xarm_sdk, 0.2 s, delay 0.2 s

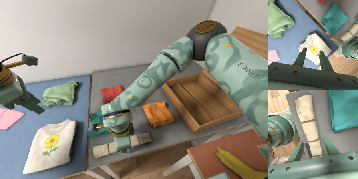R 333 -12 42, -1 1 -100, 100 2 -1, 61. L 464 249 204, 8 -8 -99, -86 -50 -3, 40. Base. Head -14 46. Camera 174 -20 503, 68 -17 -72, -25 -97 0
right.set_servo_cartesian([333.1, -12.3, 41.9, -179.4, -0.5, 91.0])
right.set_gripper_position(471)
left.set_servo_cartesian([463.6, 248.7, 203.6, -178.4, -6.4, -60.0])
left.set_gripper_position(308)
base.move(0.0, 0.0, 0.0)
head.move(-14.4, 45.7)

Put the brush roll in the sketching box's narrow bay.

right.set_servo_cartesian([332.1, -12.0, 18.8, -179.5, -0.6, 91.0])
left.set_servo_cartesian([463.7, 248.6, 203.7, -178.4, -6.4, -60.0])
base.move(0.0, 0.1, 0.0)
head.move(-14.2, 45.8)
